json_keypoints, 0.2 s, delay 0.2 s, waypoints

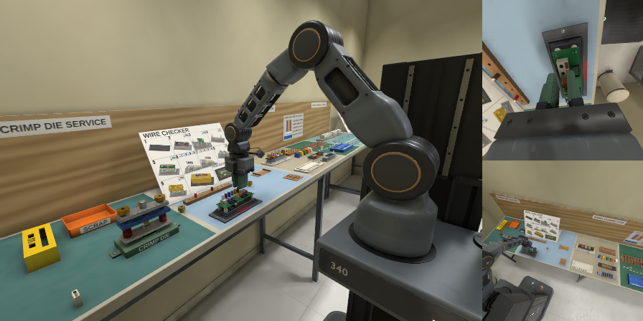R 97 -458 80, -1 -1 -100, -12 99 -1, 17. Base. Camera 572 111 366, -63 -74 -26, -76 65 -3
{"arm": {"points": [97.8, -456.6, 200.2, 99.2, -475.9, 80.4, 94.8, -439.4, 80.1]}, "base": [0.0, 0.0, 0.000]}

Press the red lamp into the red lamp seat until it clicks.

{"arm": {"points": [135.8, -509.9, 223.2, 137.8, -528.8, 103.3, 133.1, -492.4, 103.1]}, "base": [0.1, 0.0, 0.000]}
